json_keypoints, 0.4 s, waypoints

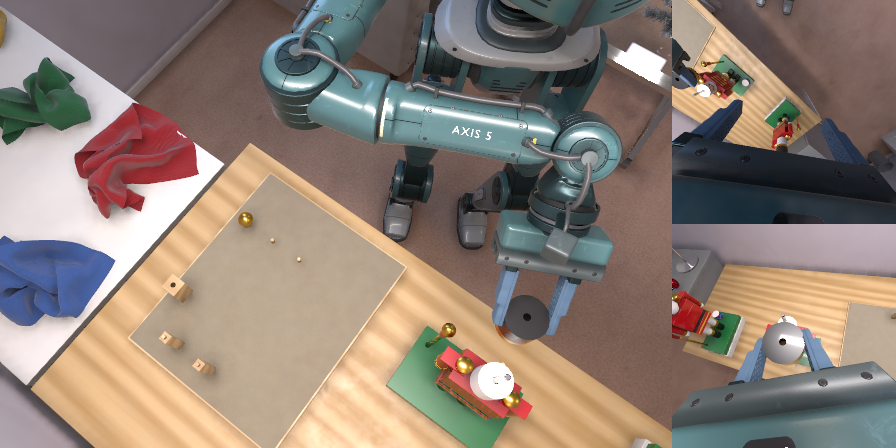R 555 -60 1140, 70 -6 -71, -9 -100 -1, 48. L 513 205 1315, 0 0 -100, 0 100 0, 110. Base. Camera 686 -264 1767, -34 -4 -94, -11 99 0
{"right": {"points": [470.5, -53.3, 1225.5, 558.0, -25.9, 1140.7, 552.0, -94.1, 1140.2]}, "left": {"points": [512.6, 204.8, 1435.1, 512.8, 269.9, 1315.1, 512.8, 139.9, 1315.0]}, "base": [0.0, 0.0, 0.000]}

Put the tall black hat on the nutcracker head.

{"right": {"points": [535.2, -58.7, 1216.7, 621.9, -36.0, 1131.2, 616.0, -96.9, 1130.9]}, "left": {"points": [512.4, 204.9, 1435.1, 512.6, 269.9, 1315.1, 512.6, 139.9, 1315.1]}, "base": [-0.1, 0.0, 0.000]}
